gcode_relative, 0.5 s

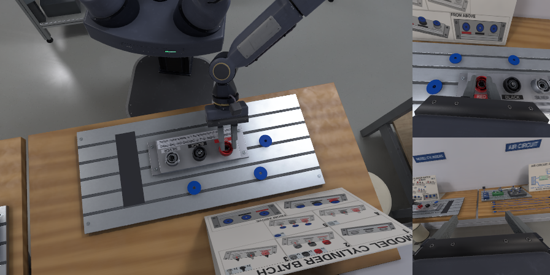R 237 -497 274, 91 30 -30, 31 -95 -2, 110. L 495 271 55, 68 17 -72, 25 -97 0, 23. Base. Camera 759 202 876, -32 1 -95, -10 99 4

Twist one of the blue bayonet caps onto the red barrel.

T2 G91 G1 X-19.3 Y53.7 Z7.4 A-7.6 B18.2 C9.2 S46.8
